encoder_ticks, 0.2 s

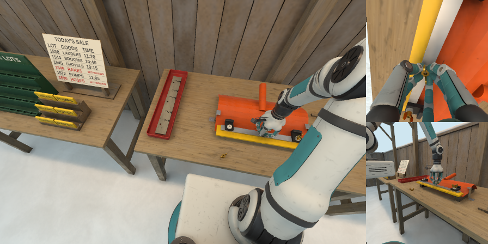R joints 16 28 120 0 33 19, 491 -124 90, -1 0 -100, 82 -57 -1, 11, tips 0 -19 147, 12 -5 148, 9 6 148, -1 11 145, -16 -5 145. Torso joints 751. Base. Camera 9 199 833, 52 10 -85, 20 -98 0
2231,2365,3409,2047,2423,2262,11,0,-19,147,12,-5,148,9,6,148,-1,11,145,-16,-5,145,751,0,0,2048

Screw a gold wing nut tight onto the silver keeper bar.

2230,2363,3412,2051,2418,2180,0,0,-17,146,9,-3,146,6,3,146,0,8,145,-14,-5,145,751,0,0,2048
